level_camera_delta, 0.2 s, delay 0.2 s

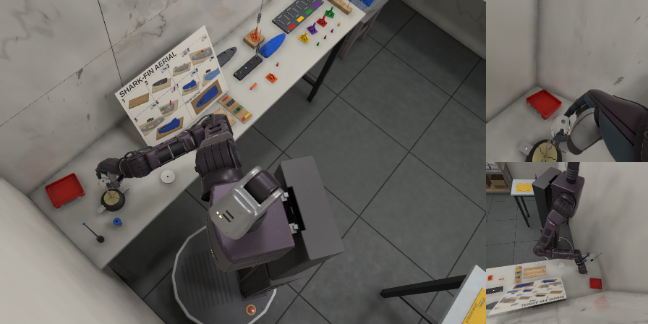R -304 1252 432, -29 90 -33, -75 0 66, 21, tips 13 16 104, 13 61 105, 5 38 53, -8 35 47, -18 35 43. Base. Camera 1389, 11 92 38, 99 -12 0

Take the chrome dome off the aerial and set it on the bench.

R478565560501498500485t501514497i502487497m500500500r500500500l501499501 B500500500
